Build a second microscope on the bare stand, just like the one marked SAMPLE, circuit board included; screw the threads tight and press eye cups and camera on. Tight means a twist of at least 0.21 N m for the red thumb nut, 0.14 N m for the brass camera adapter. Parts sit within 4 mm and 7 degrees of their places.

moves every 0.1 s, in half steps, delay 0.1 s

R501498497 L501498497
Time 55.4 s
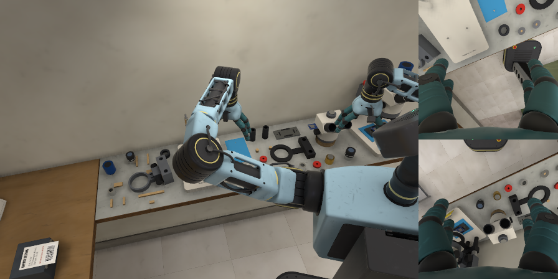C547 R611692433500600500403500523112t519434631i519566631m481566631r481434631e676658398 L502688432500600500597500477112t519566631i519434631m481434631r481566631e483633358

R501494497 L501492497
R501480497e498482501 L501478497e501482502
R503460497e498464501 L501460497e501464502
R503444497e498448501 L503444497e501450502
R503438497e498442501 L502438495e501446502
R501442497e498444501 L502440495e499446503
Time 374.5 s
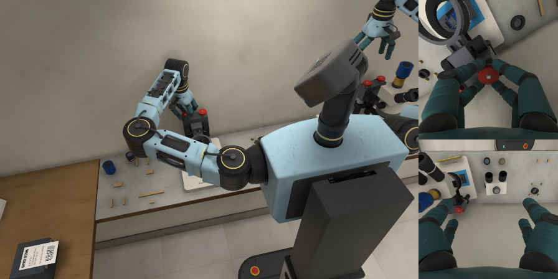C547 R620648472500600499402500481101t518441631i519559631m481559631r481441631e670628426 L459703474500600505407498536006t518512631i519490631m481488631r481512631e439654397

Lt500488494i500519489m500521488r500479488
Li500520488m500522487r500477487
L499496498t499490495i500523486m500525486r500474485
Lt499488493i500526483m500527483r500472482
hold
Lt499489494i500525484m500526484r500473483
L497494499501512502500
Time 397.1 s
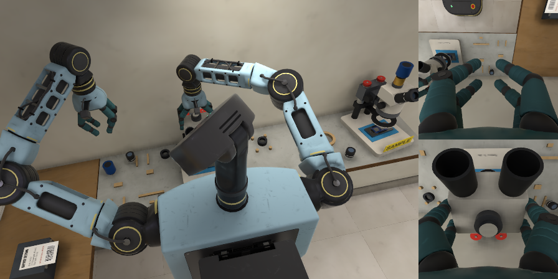C547 R473689450499600500402499481098t518443632i519557632m481557632r481443632e542632413 L411647405500600500402500481021t518518631i519482631m481482631r481518631e383628343

R505506496
R505506496r500557494
R505506496
R503506497e491500499
R503506497
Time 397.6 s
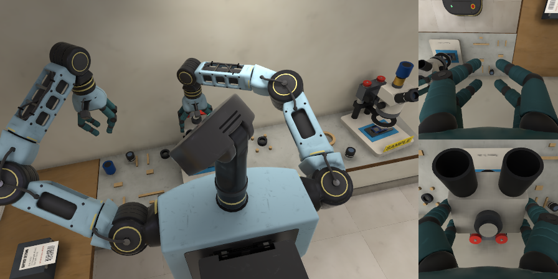C547 R473692449499600500402499481098t518443632i519557632m481557632r481443632e542634414 L411647405500600500402500481021t518518631i519482631m481482631r481518631e383628343

R503504497
R502502495
R502500495
R505498496
R505498496
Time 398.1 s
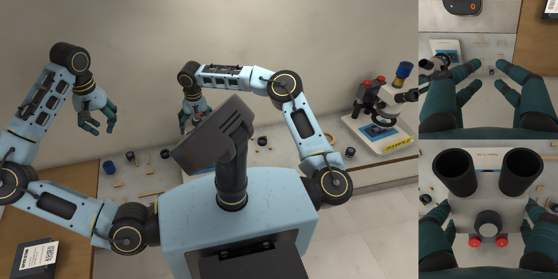C547 R473695450499600500402499481098t518443632i519557632m481557632r481443632e542634414 L411647405500600500402500481021t518518631i519482631m481482631r481518631e383628343

hold
hold
R503492497
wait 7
R503498497t500531501i500450496m500450496r500546498
Rt500512502i500481503m500481503r500518503
Rt500499500i500501500m500501500r500499500
Rt500497500i500503500m500503500r500497500
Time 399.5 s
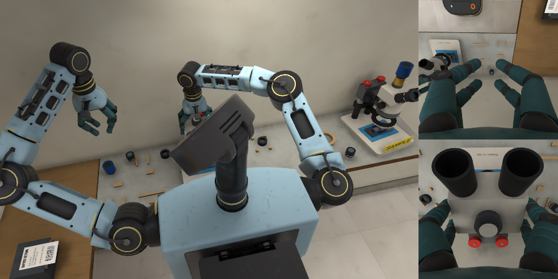C547 R473695449499600500402499481100t518442631i519558632m481558632r481441632e542634414 L411647404500600500402500481021t518518631i519482631m481482631r481518631e383628343

Rt500496500i500504500m500504500r500496500
Rt500494500i500505500m500505500r500496500
Rt500495500i500505500m500505500r500496500
Ri500503500
hold
hold
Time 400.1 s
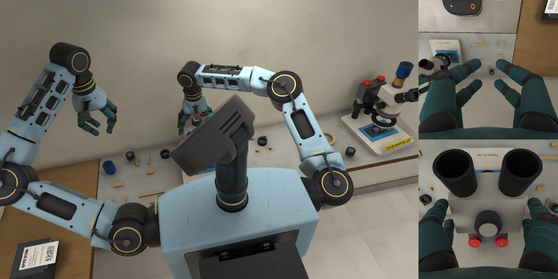C547 R473695449499600500402499481112t518434631i519566631m481566631r481434632e542634414 L411647404500600500402500481021t518518631i519482631m481482631r481518631e383628343

hold
R503492497
R503482497
R503464497
R504450499
R506438498
R509436501
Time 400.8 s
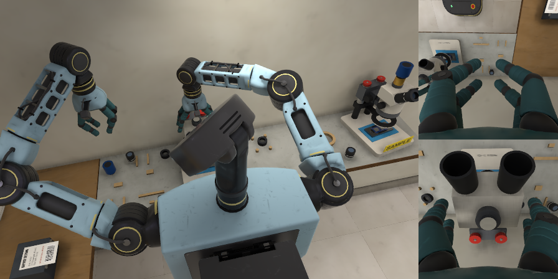C547 R473690449499600500402499481112t518434631i519566632m481566631r481434632e542633413 L411647404500600500402500481021t518518631i519482631m481482631r481518631e383628343

R527444509
R550456520e525480497
R580474532
R606492540
R625510539
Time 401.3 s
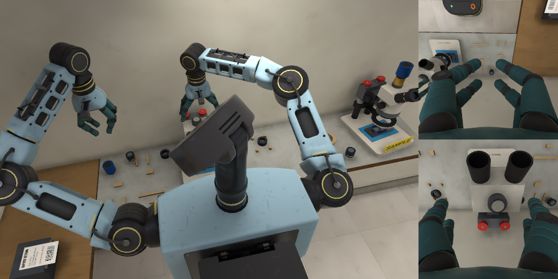C547 R477680451499600500402499481112t518434631i519566632m481566631r481434632e546629412 L411647404501600500402500481021t518518631i519482631m481482631r481518631e383628343

R633522538501500497500t500506500i500494500m500494500r500506500e600504506
R637530530t500512500i500488500m500488500r500512500e603506500
R638534526t500511499e600510495
R637538520t500511499i500490499m500490499r500509499e601516490
R639542517t500511500i500490499m500490499r500509499e599520485
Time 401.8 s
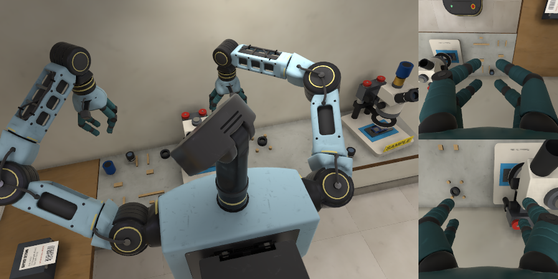C547 R505684460499600501402500481096t518444631i519556632m481557632r481444632e567629413 L411647404501600500402500481021t518518631i519482631m481482631r481518631e383628343

R637544513t500513500i500490499m500489499r500510499e597526481
R637546507t500513501i500489500m500489500r500511500e594526476
R636548503t500512500i500488500m500488500r500512500e590528471
R634550499t500512500i500488500m500487500r500512500e586530466
R634552493t500512500i500488500m500488500r500511500e584532461
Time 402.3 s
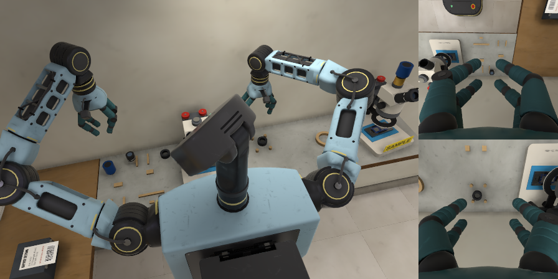C547 R530692463500600501402500481066t518461631i519543631m481543631r481456631e588634409 L411647404500600500402500481021t518518631i519482631m481482631r481518631e383628343

R633552489t500511500i500488500m500488500r500512500
R631554486t500505500i500488500m500489500r500512500
R630556484t500505499i500494499m500494499r500506499
R629560480t500516495i500478493m500478493r500522493
R628562476t500505499i500493499m500493499r500507499
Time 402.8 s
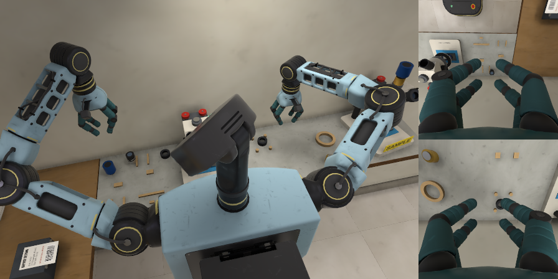C547 R559704462499600500402499481032t518477631i519525631m481525631r481474631e605641400 L412647404500600500402500481021t518518631i519482631m481482631r481518631e382628343

R626564472t500496501i500502501m500502501r500499501
R623566469i500508503m500508503
R618572467e545554443
R615576466
R608584464
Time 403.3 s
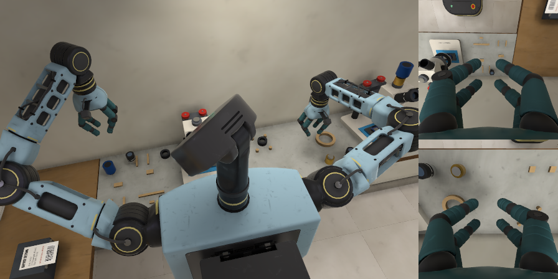C547 R585718457499600500402499481027t518478631i519521631m481522631r481478631e617651388 L412647404500600500402500481021t518518631i519482631m481482631r481518631e383628343

R599586463
R577586467
R557580475
R534564483
R518546491
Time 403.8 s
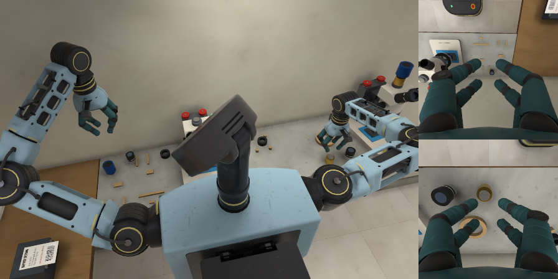C547 R603733451500600500402500481028t518478631i519522631m481522631r481478631e622659379 L412647404500600500402500481021t518518631i519482631m481482631r481518631e383628343

R507524495
hold
hold
hold
hold
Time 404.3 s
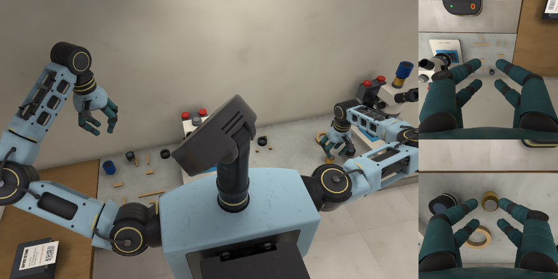C547 R606741450500600500402500481028t518478631i519522631m481522631r481478631e622660379 L412647404500600500402500481021t518518631i519482631m481482631r481518631e383628343

hold
R497498499
R496498500
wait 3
R497504497
R495510493500498500500
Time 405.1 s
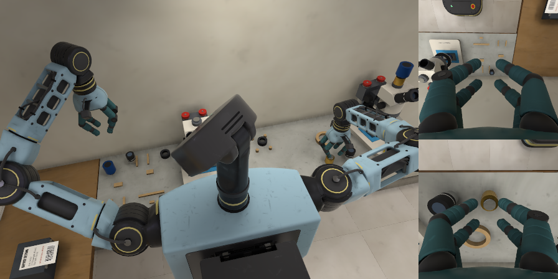C547 R605741450500600500402500481028t518478631i519522631m481522631r481478631e622660379 L412647404500600500402500481021t518518631i519482631m481482631r481518631e383628343

R495524493
R497534492
R498542494
R500544496
R501538497
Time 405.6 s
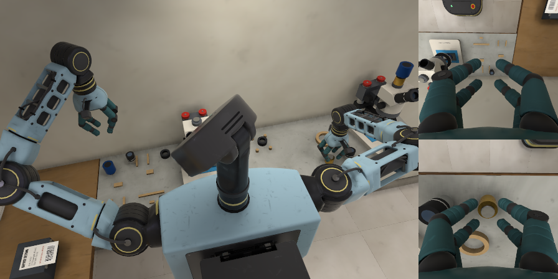C547 R605746449500600500402500480028t518478631i519522631m481522631r481478631e621660381 L412647404500600500402500481021t518518631i519482631m481482631r481518631e383628343

R499526498500500500500
R499514498e495510504
hold
hold
Rt500504500i500495500m500495500r500505500
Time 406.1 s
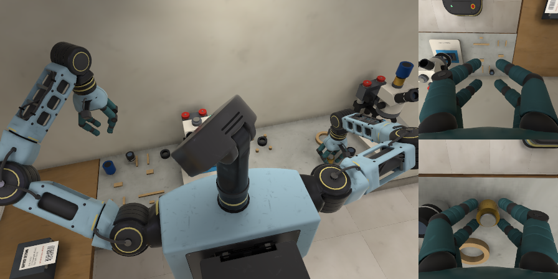C547 R605752449500600500402500480028t518478631i519522631m481522631r481478631e620662382 L412647404500600500402500481021t518518631i519482631m481482631r481518631e383628343

hold
Rt500505500i500495500m500495500
Rt500504500i500495500m500495500r500505500
Rt500504500i500495500m500495500r500505500
Rt500501500i500498500m500498500r500502500
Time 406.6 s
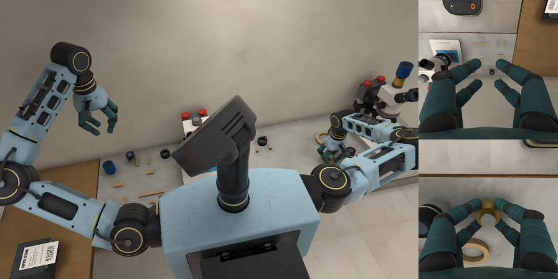C547 R605752449500600500402500480017t518483631i519517631m481517631r481483631e620662382 L412647404500600500402500481021t518518631i519482631m481482631r481518631e383628343

Rt500504498i500493497m500494497r500506497
Rt500507497i500488495m500489495r500511495
Rt500508497i500487494m500488495r500512495
Ri500489496m500490496r500510496
hold
hold
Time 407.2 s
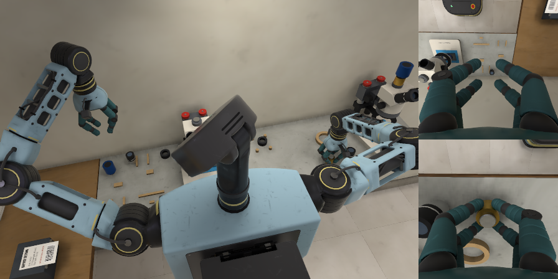C547 R605752449500600500402500480010t519486630i519512630m481512630r481487630e620662382 L412647404500600500402500481021t518518631i519482631m481482631r481518631e383628343

R499490498
R499480498
R499466498
R495454498
R480440497
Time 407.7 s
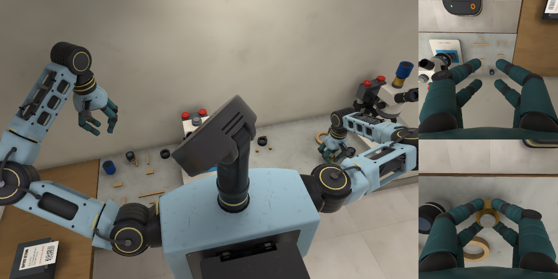C547 R605750449500600500402500480009t519487630i519512630m481512630r481487630e621662381 L412647404500600500402500481021t518518631i519482631m481482631r481518631e383628343

R461428497t500507498i500488495m500490496r500512496
R434420499t500508497i500486494m500488495r500514494
R413416500t500509496i500485493m500486494r500515493
R397418500
R387418499i500485493
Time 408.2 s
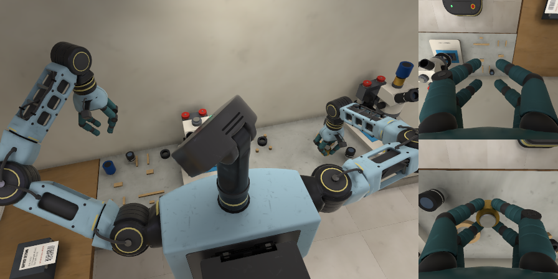C547 R598737449500600500402500480008t519487630i519512630m481511629r481488630e621660379 L412647404500600500402500481021t518518631i519482631m481482631r481518631e383628343

R382422499
R380426499e472474551
R380430498e464466558
R378430498
R378432498
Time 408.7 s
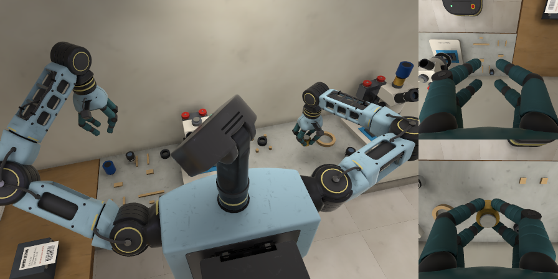C547 R573720449501600500402501480007t519488629i519512630m481511629r481488629e617656387 L412647404500600500402500481021t518518631i519482631m481482631r481518631e383628343

R378434498
R376436499
R376436499
R376438499e425462562
R376438499e419460558
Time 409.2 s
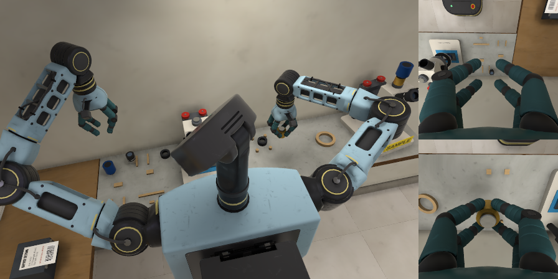C547 R548707450501600500402501480007t519488629i519512630m481511629r481488629e606649400 L412647404500600500402500481021t518518631i519482631m481482631r481518631e383628343

R376440499501502502500e411458554
R374440500
R374442500
R373442498t499507497i501485492m501487494r501514493
R375444497
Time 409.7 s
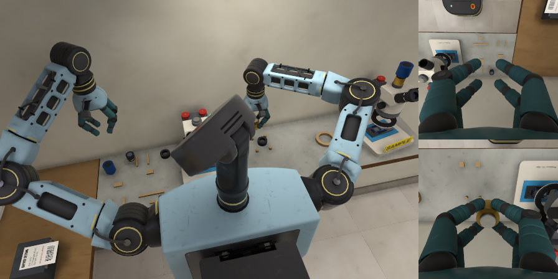C547 R523695450501600500402501481007t520488629i519512630m481511629r481488629e589641411 L411647404500600500402500481021t518518631i519482631m481482631r481518631e383628343

R373446498e384472526
R374448500i501485493m501487494r501514493e378472517
R374450500i501485493m501487494r501514493e374478510
R374454500i501485493m501487494r501514493e368484502
R378458498i501485493m501487494r501514494e368490494
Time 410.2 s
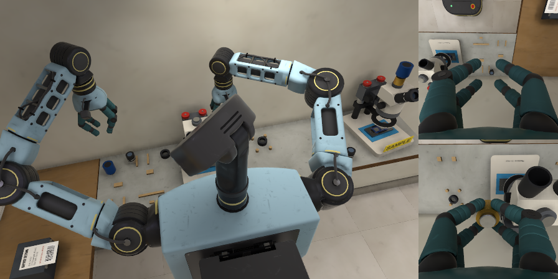C547 R497684450501600499402501481007t519488629i519511629m481511629r481488629e565635416 L411647404500600500402500481021t518518631i519482631m481482631r481518631e383628343

R389470499i501485493m501487494r501514494e376496486
R408482498i501485493m501487494r501514494
R435496498i501485493m501487494r501515493
R461506499i501485493m501487494r501515493
R483508500i501485493m502487494r501515493
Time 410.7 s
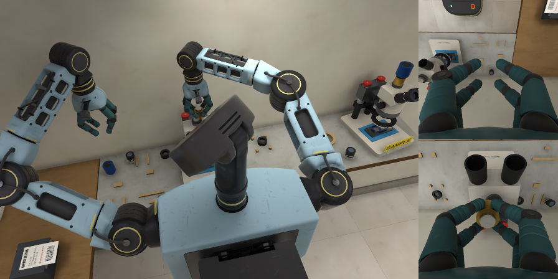C547 R475679450501600499402501481007t519488629i519511629m481511629r481488629e541634414 L411647404500600500402500481021t518518631i519482631m481482631r481518631e383628343

R496506500i502485493m502487494r502515493
Ri502485493m502487494r502515493
Ri502485493m502487494r502515493
Ri502485493m502487494r502515493
Ri502485493m502487494r502515493
